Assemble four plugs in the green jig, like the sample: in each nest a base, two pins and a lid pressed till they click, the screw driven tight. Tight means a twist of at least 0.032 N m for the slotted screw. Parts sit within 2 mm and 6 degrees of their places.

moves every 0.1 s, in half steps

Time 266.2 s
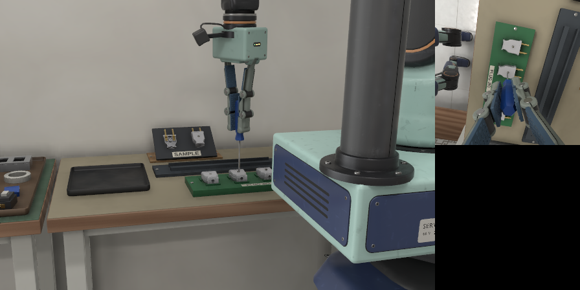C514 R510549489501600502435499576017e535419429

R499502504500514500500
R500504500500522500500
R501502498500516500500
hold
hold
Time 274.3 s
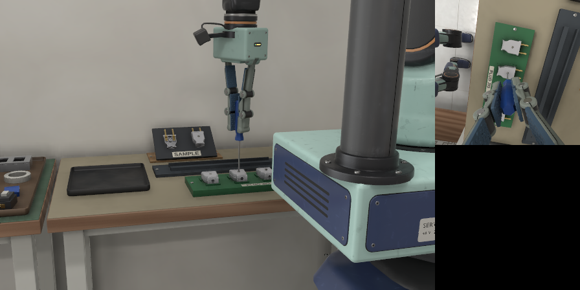C514 R510549489500600500435500576016e535419430

R500504500500522500500
R501502498500518500500
hold
hold
R500502500500550500500
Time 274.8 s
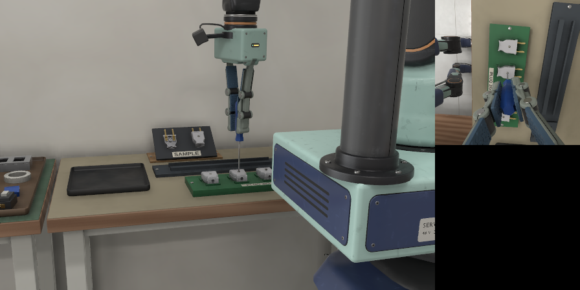C514 R510549489500600501444499583016e534419430

R501502502500600500500
R501502502500620500500e469508485
R501502502500620500500
R501502502500620500500
R501502502500620500500
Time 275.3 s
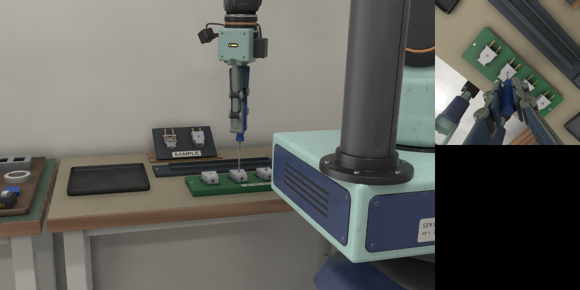C514 R510549489500600500542500591016e528421427

R501502502501622498500e461512483
R501502502501622498500
R503502503502622499500e456518480
R504502501502620499500
R504502501502622499500
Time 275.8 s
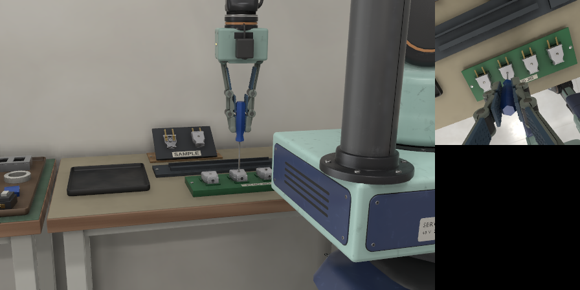C514 R510550490500600500600500502016e518424422

R504502501501620498500e454526479
R504502499500620500500
R504500499501614498500e452530479
R502496499501572498500
R500492500501516498500
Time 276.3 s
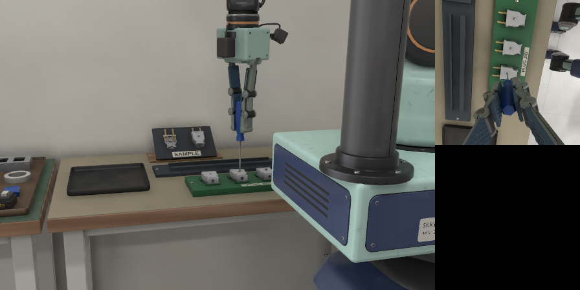C514 R511549490500600499557499418016e508430418

R499492502501452498500
R498496501500404500500e536476514
R495500503500384500500
R496500501498382499500
R496500501498382499500e540480519
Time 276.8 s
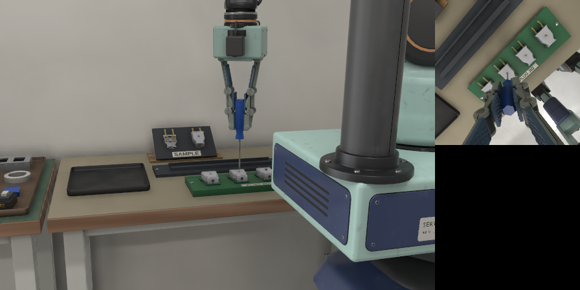C514 R510548490501600500599499484016e516425421

R496500499499380502500
R497500497500382500500
R499500498500382500500e531488515
R497500497498380499500
R497500495498382499500
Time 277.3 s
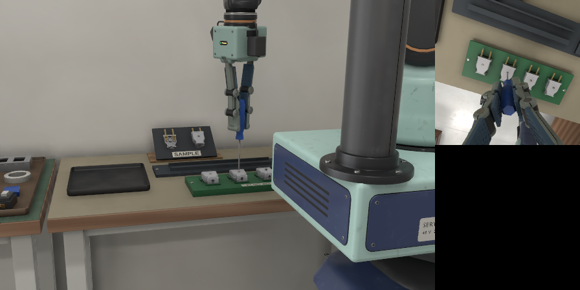C514 R509549489500600501557499582016e526421425

R499500496500380500500
R501500496500380500500
R501500496500382500500e522496510
R503502497500388500500
R503504497500414500500
